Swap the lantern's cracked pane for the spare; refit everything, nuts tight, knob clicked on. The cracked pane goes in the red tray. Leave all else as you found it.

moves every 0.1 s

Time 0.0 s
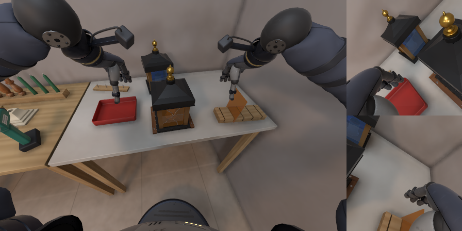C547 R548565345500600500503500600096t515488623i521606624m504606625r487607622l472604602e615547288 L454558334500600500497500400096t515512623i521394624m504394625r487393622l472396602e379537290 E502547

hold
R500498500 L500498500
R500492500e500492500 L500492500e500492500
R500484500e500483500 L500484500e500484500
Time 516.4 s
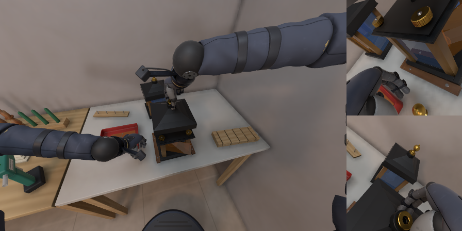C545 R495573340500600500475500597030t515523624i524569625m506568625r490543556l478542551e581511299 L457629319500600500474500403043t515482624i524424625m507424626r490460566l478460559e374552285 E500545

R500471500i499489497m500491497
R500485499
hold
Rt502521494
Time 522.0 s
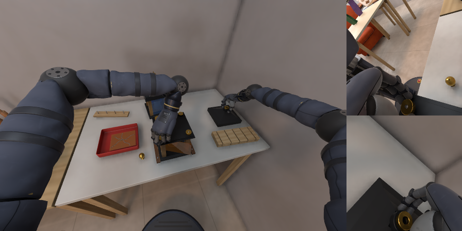C545 R585630396502600501473500596037t516520624i524572626m506572625r490543556l478542551e606560298 L484604321500600501551499586021t515473624i524437625m506437625r490460566l479461560e429541316 E500545

Rt500496500i500505500r500499503l500499503 Lt504464484i497516493m499515492
Rr500498506l501498505 Lt505461481i497518492m499517491r500500497l501499497
Rr500499503l500499503 Lt506460480i497520492m500518491r500500497l501500497
Rm501501500r500500502 Lt507462481i497519492r500500497
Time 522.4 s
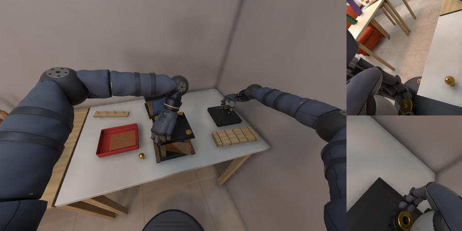C545 R585630396502600501473500596046t516516624i524577626m506577625r490541561l478540556e606560298 L484604321500600501551499586017t514470623i524438624m506438624r490460562l479461556e429541315 E500545

R500499499r500500502l500500502 Lt506465483i497517493m499516492r500500497l500500498
Rt499500500 Lt505469486i497514495m498513494r500500497l500500498
Rr500500502 Lt505474490i498511497m498511496l500500498
Rr500500502l501500502 Lt505477492i498510497m500509496r500499498l500499498
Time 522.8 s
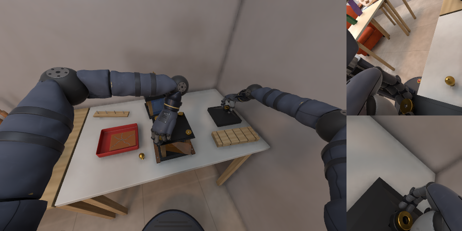C545 R585630396502600501473500596047t515516624i524577626m507578625r490541563l478540558e606560297 L484604321500600501551499586017t514470623i524438625m506438624r491460559l479461553e429541315 E500545

Lt504479493i498510497m500509497
Lt503482494i498509497m500508497r499499499l500499499
Rr500499501l500499501 Lt503483494i499508497m500507497r499499499l500499499
Lt503481494i499509497
Rr500499501 Lt504477492i498511496m500509496r500499499l500499499
Lt505472489i498513496m500511495r500499499
Lt505471489m500512495r500498499
Lt505469488i498515495m499514494
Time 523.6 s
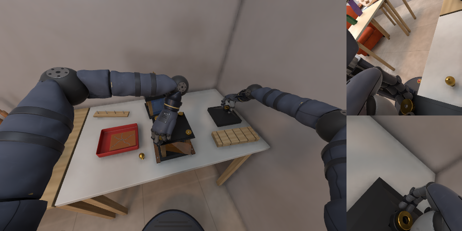C545 R585630396502600501473500596047t515516624i524577626m507578625r490540566l478539560e606560298 L484604321500600500551500586017t514471624i524438625m506438624r490457556l478458551e429541315 E500545

L499499500500498500500t505470489i497514495m499513495
L499499500500482500500t505472489i497513495m499512495e492500499
L499500499500462500500t504475491i497511496m500510496
L499500499500450499500t505479493i498510497m500508497e466501493
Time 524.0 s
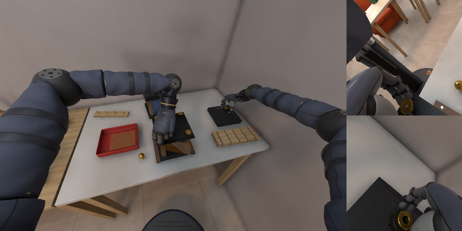C545 R585630396502600501473500596047t515516624i524577626m507578625r490540566l478539560e606560297 L484604321499600501518500598017t512470624i524439625m505438625r490457556l478458551e425541315 E500545

L499500499500447499500t507482495i498508498m501506498
L500499499500447499500t508489498i498505499m500504499r500500499l500499499e459498487
L501500499500447499500t509492499i499502500m500504499
L501500500500446500500t510493499i499501500e458493480
